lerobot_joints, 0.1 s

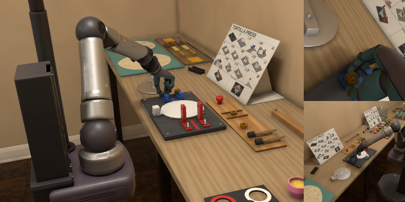R joints -80 36 -31 88 -1 28 33, 408 485 44, -1 0 -100, 89 45 -1, 18, tips 12 30 123, 24 64 125, 6 62 124, -10 40 64, -21 39 58. Torso joints 582. Base. Camera -15 -1067 682, 21 90 -39, 96 -26 -7
{"j1.pos": -80.5, "j2.pos": 36.2, "j3.pos": -31.4, "j4.pos": 87.9, "j5.pos": -1.0, "j6.pos": 28.3, "j7.pos": 33.4, "grip.pos": 19, "thumb_x.pos": 12.0, "thumb_y.pos": 29.9, "thumb_z.pos": 123.4, "index_x.pos": 24.2, "index_y.pos": 64.0, "index_z.pos": 124.8, "middle_x.pos": 6.3, "middle_y.pos": 61.6, "middle_z.pos": 124.1, "ring_x.pos": -9.6, "ring_y.pos": 39.8, "ring_z.pos": 63.9, "little_x.pos": -21.3, "little_y.pos": 38.9, "little_z.pos": 57.8, "t1.pos": 581.5, "forward.pos": 0.0, "left.pos": 0.0, "turn_left.pos": 0.0}

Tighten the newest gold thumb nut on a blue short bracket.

{"j1.pos": -92.3, "j2.pos": 47.2, "j3.pos": -47.6, "j4.pos": 78.2, "j5.pos": -0.1, "j6.pos": 47.8, "j7.pos": 64.7, "grip.pos": 1, "thumb_x.pos": 18.0, "thumb_y.pos": 51.9, "thumb_z.pos": 115.4, "index_x.pos": 22.2, "index_y.pos": 52.0, "index_z.pos": 120.8, "middle_x.pos": 5.3, "middle_y.pos": 52.6, "middle_z.pos": 120.1, "ring_x.pos": -9.6, "ring_y.pos": 39.8, "ring_z.pos": 60.9, "little_x.pos": -20.3, "little_y.pos": 39.9, "little_z.pos": 54.8, "t1.pos": 581.5, "forward.pos": 0.1, "left.pos": 0.1, "turn_left.pos": 0.0}
